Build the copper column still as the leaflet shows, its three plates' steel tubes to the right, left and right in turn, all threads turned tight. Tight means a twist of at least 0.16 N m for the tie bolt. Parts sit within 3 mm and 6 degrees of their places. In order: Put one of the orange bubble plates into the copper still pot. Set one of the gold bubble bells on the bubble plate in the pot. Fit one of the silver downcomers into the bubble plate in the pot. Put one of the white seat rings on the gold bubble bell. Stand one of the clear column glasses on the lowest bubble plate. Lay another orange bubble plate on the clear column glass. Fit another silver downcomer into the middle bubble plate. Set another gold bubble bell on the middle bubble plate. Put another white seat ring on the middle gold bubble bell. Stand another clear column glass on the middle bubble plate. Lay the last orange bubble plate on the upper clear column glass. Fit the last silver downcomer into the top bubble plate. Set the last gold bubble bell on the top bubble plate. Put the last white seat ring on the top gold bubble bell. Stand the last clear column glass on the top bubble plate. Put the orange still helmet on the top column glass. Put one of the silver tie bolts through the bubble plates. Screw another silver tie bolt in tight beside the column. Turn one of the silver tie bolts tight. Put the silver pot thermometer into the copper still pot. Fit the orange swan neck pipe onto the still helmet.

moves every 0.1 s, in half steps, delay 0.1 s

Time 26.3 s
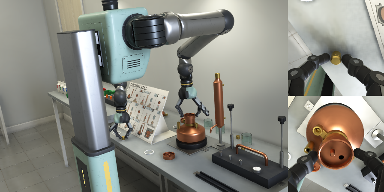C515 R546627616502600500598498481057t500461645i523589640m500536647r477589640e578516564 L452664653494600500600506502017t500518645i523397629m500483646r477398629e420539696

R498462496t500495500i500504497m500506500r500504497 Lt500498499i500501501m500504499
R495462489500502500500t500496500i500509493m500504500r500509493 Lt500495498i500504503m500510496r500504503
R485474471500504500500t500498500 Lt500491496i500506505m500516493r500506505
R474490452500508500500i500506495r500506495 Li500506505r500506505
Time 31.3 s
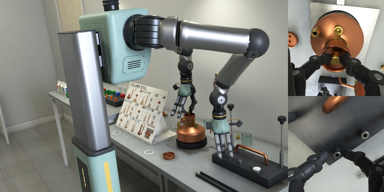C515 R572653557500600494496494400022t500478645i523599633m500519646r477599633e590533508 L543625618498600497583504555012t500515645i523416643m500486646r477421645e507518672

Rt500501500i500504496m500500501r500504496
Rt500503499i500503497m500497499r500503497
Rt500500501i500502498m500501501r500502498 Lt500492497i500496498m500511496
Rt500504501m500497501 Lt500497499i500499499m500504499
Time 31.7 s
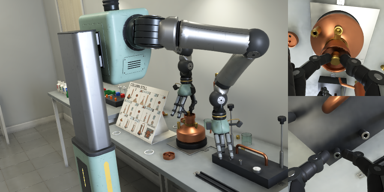C515 R572653557500600495496495400017t500481644i523602630m500516646r477602630e590533508 L543625618498600497583504555012t500515645i523416643m500486646r477421645e507518672

Rm500497501 Lt500501500i500501500m500499500
Rt500505500m500495500 Li500501501
Rt500506500m500494500 Lt500501500
Rt500506500m500495500 Lt500501500m500500499
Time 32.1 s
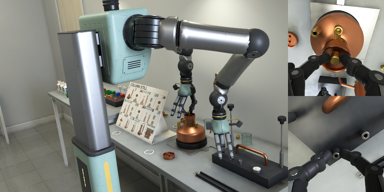C515 R572653557500600495496495400010t500485645i523602629m500513647r477602629e590533508 L543625618498600497583504555016t500517645i523415643m500483647r477421645e507518672

Rt500501499m500498499 L497496501t500504500i500498499m500497500r500496498
Rt500504498i500498502m500491496r500498502 L497482501t500509500i500492495m500493500r500489494
Rt500508496i500494505m500485493r500494505 L494466498t500512500i500488491m500490500r500484490
Rt500510495m500483492 L486460488t500512500i500492494m500489500r500484489
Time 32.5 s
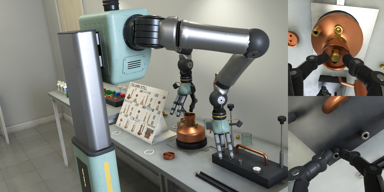C515 R572653557500600495496495400007t500486645i523601630m500511647r477601630e590533508 L543623618498600497583504555025t500522645i523411640m500479646r477414642e506517672

R497496501i500494505r500494505 L475460476t500509500i500489491r500489492
R497482501t500510496i500494505r500494505 L453472455m500495500r500492493
R497464501t500508497i500493505m500486494r500493505 L433488435i500491492r500495496
R497450501t500505499i500493505m500491496r500493505 L419514423502500501500r500496497e530520465
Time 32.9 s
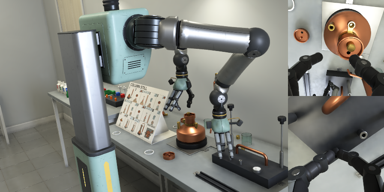C515 R572651557500600494496494400000t500491643i523594636m500506645r477594636e590533507 L536616611498600497583503555044t500532645i523403634m500470646r477401632e506513672

R497440501500502500500t500504499m500493497 L414538420502498501500i500495495e536536452
R495424504500508500500t500505498i500496503m500491496r500495503 L418568432501496498500
R494430506500512500500t500499502i500513489m500502502r500513489 L440570456501494498500
R497462505t500501502m500500502 L470536483
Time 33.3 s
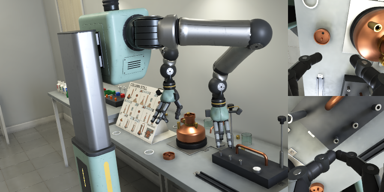C515 R571637558500600496492496400000t500492643i523589640m500505644r477588641e591525504 L519626595498600498582502557045t500532645i523402634m500469646r477397629e513522663

Rm500498502r500513490
R496500502t500500501m500499500 L499500502
Rt500505498i500505496m500492497r500500501
Rt500510496i500501499m500486493r500494505
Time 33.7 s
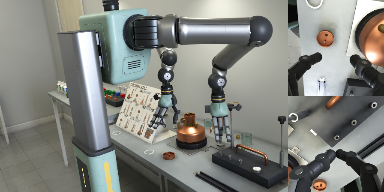C515 R571634558499600495490495401000t500491645i523598633m500506647r477603629e591523503 L518629594498600499582502558045t500532645i523402634m500469646r477397629e514526661

Rt500512494i500497502m500483491
R495506497500502500500t500508496i500497502m500488494r500498501 L489508502
R490518493500506500500t500497499i500502499m500500498 L477520506
R491534492500516500500t500488500i500506495m500512500r500507494 L459538511500498500500
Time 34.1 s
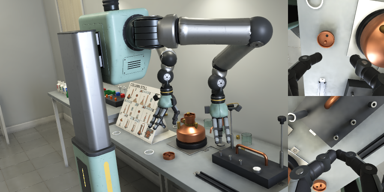C515 R571636558499600495489495401000t500492645i523596634m500505646r477594637e591524503 L516630594498600499582502558045t500532645i523402634m500469646r477397629e514527661

R498544496498526499500t500487500i500506495m500514500 L442554515501498498500
R500542500498524499500m500512501r500507494 L427570519501496498500
R503534502500516500500r500506495 L414584525502494497500
R503518502501508498500r500506495 L418580523502494497500
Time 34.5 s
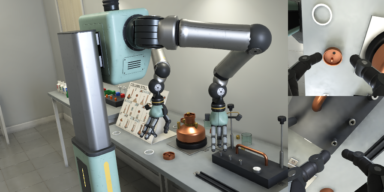C515 R570645557498600495473494404019t500481645i523602630m500518646r477597634e590529504 L503644598499600499580501560045t500532645i523402634m500469646r477397629e510537663

Rt500499500r500504496 L429566521501494498500e447568525
Rm500499500r500503497 L447550515e436566532
Rt500501500m500499500 L463534509e439556527
Rr500501499 L480518506e461532515
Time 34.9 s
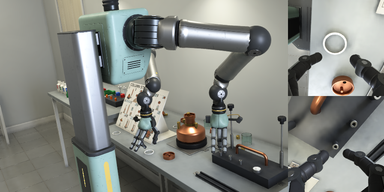C515 R571646557499600495471495404022t500479645i523602629m500519646r477602630e590531504 L489657602500600500578500562045t500532645i523402634m500469646r477397629e499553668

hold
R498500499
hold
hold
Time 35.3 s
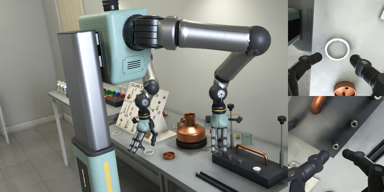C515 R571646557499600495471495404020t500480645i523602629m500518646r477602629e590531504 L488659602500600500578500562045t500532645i523402634m500469646r477397629e494557670

hold
R498508499
R499520497
R497528498
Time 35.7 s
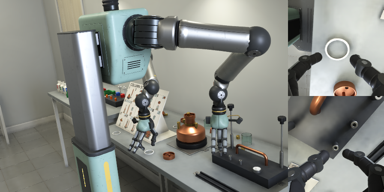C515 R571648557499600495471495404020t500480645i523602629m500518646r477602629e590531504 L488659602500600500578500562045t500532645i523402634m500469646r477397629e494557670

R497530501
R497524501
R497514501
R498504499500500500500
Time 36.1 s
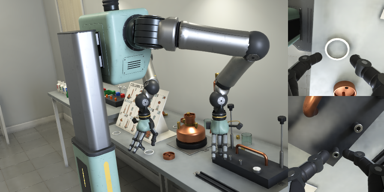C515 R571654557499600495471495404020t500480645i523602629m500518646r477602629e589535505 L488659602500600500578500562045t500532645i523402634m500469646r477397629e494557670

R498500499
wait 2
Rt500503500m500497500
Rt500504500m500495500
Rt500504500
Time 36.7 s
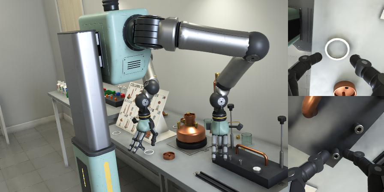C515 R571654557499600495471495404018t500481645i523602629m500517646r477602629e589536505 L488659602500600500578500562045t500532645i523402634m500469646r477397629e494557670

Rt500504500m500495500
Rt500504500m500495500
Rt500504500m500495500
Rt500501500m500499499
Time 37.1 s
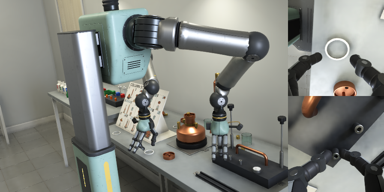C515 R571654557499600495471495404009t500485645i523602629m500512647r477602629e589536505 L488659602500600500578500562045t500532645i523402634m500469646r477397629e494557670

Rt500504499i500498502m500493497r500498502
Rt500507497i500494505m500487494r500494505
R498496499t500510496m500484493
R498482499i500494505r500494505
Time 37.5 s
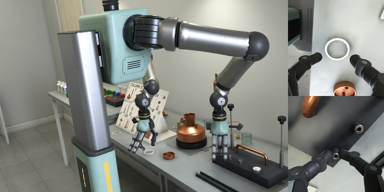C515 R571654557499600495471495404007t500486645i523599632m500510646r477599632e589536505 L488659602500600500578500562045t500532645i523402634m500469646r477397629e494557670

R497468501t500510496i500494505r500494505
R497454501i500494505r500493505
R493446503i500493505r500493505e505470496
R482438512500504500500i500496503r500493504e507464507
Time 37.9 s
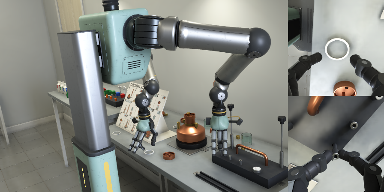C515 R571647557499600495471495404006t500486645i523592638m500510646r477592638e590532503 L488659602500600500578500562045t500532645i523402634m500469646r477397629e494557670

R469434522500510500500r500493504
R453426543500522500500
R446422560497532501500r500494503
R450422577497538501500
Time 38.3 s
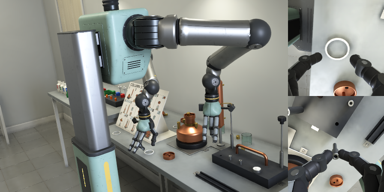C515 R563632564498600496460495409006t500486645i523589640m500510646r477585642e591526507 L488659602500600500578500562045t500532645i523402634m500469646r477397629e494557670

R456426589500542500500e502448599
R462432597500544500500i500499500r500496502e494434608 Le499500502
R466440602499542502500e486436606
R470456607499542502500e475462603
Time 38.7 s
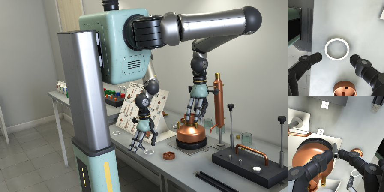C515 R554616584496600496434495425006t500486645i523588641m500510646r477580644e592515528 L488659602500600500578500562045t500532645i523402634m500469646r477397629e494557670

R472472608500538500500i500496502e469466602
R474490598500528500500t500510496i500494503e465480594
R481500583501516498500 L498498499
R484508557i500495503
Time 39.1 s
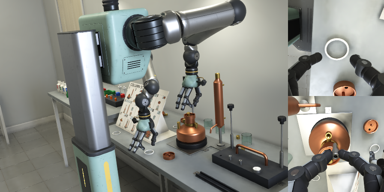C515 R549611607495600497418494444006t500486645i523584642m500510646r477578645e585507550 L488659602500600500578500562045t500532645i523402634m500469646r477397629e494557670

R490506537i500495502
R496504514
hold
hold
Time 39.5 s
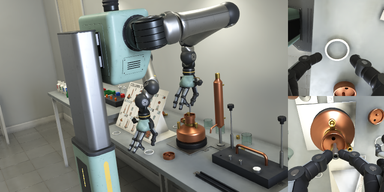C515 R547613614496600497417495445006t500486645i523578645m500510646r477578645e582509558 L488659602500600500578500562045t500532645i523402634m500469646r477397629e494557670

hold
hold
hold
R499498497
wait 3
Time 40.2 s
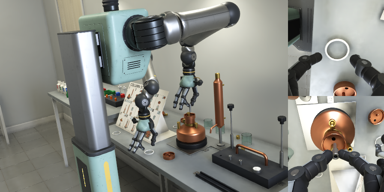C515 R547613613496600497417495445006t500486645i523578645m500510646r477578645e582509557 L488659602500600500578500562045t500532645i523402634m500469646r477397629e494557670

R501512496502500497500 L501516498
R500526493506500494500 L503530499501500498500
R500528493 L502530501
R499522494 L500522500
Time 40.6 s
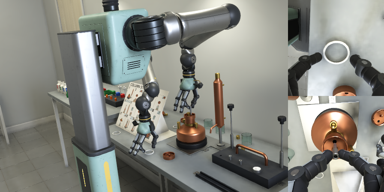C515 R548616613498600500417498445006t500486645i523578645m500510646r477578645e582511557 L488663602500600500578499562045t500532645i523402634m500469646r477397629e493559670

R498518499 L498512499
R497516501
R498516499
R499516497 Lm500499501
